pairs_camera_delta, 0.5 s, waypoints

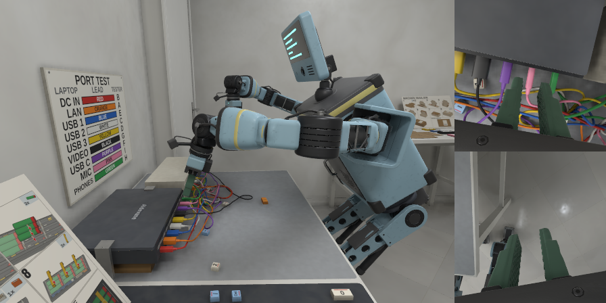R 29 -141 1315, 0 97 23, -33 -22 92, 23. L -122 119 786, -32 92 23, 1 -24 97, 19. Base. Camera 398, -3 -97 -25

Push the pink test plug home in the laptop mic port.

R: position x=+0 y=+0 z=+0 | L: position x=-7 y=+34 z=+10 rotation rx=+0.0 ry=-0.5 rz=-0.2 | base forward=+0 left=+0 turn_left=+0.0
